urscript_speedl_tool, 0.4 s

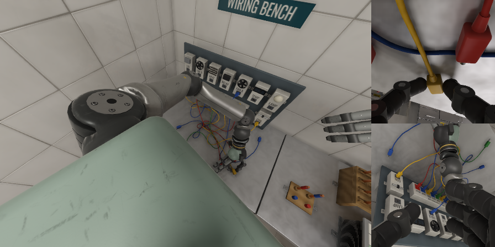R 391 274 161, -25 89 37, -96 -18 -20, 27, tips 0 -23 145, 23 21 146, 0 21 146, -23 21 146. L 260 704 154, 0 83 -55, 100 2 3, 16, tips 0 20 145, 23 -99 133, 0 -14 147, -23 -103 129. Base. Camera 1573, 0 84 54, 100 0 0

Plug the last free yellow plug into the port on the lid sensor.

speedl(in_tool([0.000, 0.000, 0.000, 0.00, 0.00, 0.00]), a=5) # right
rq_move(201) # right
set_thumb([0.000, 0.000, 0.000]) # right
set_index([0.000, 0.000, 0.000]) # right
set_middle([0.000, 0.000, 0.000]) # right
set_ring([0.000, 0.000, 0.000]) # right
speedl(in_tool([-0.008, 0.001, -0.010, 0.00, 0.00, 0.00]), a=5) # left
rq_move(255) # left
set_thumb([0.000, -0.044, -0.024]) # left
set_index([0.000, 0.011, 0.009]) # left
set_middle([0.000, 0.069, -0.042]) # left
set_ring([0.000, 0.009, 0.008]) # left
set_base([0.000, 0.000, 0.000])
